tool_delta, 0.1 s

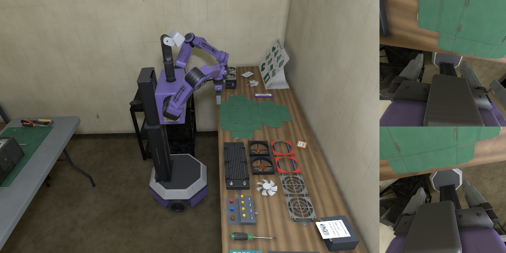R 118 988 1541, 0 100 0, -4 0 -100, 94. L 170 1004 1757, 0 100 -9, -4 -9 -100, 94. Base. Camera 1964, -5 62 78, 100 8 0

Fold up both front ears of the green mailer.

R500500523 L500498523 B500500500
